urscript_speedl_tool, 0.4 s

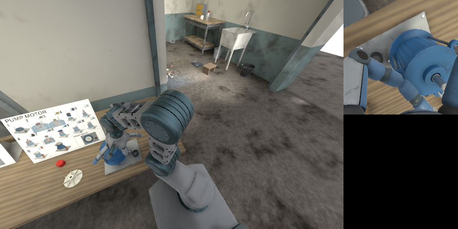R -286 599 291, -22 98 2, -67 -17 72, 0, tips 0 -9 126, 126 0 136, 0 8 125, -123 0 138. Base. Camera 734, 0 74 67, 100 0 0

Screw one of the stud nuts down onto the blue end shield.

speedl(in_tool([0.001, 0.001, -0.001, 0.01, 0.01, 2.09]), a=5)
rq_move(255)
set_thumb([0.000, 0.000, 0.000])
set_index([0.000, 0.000, 0.000])
set_middle([0.000, 0.000, 0.000])
set_ring([0.000, 0.000, 0.000])
set_base([0.000, 0.000, 0.000])
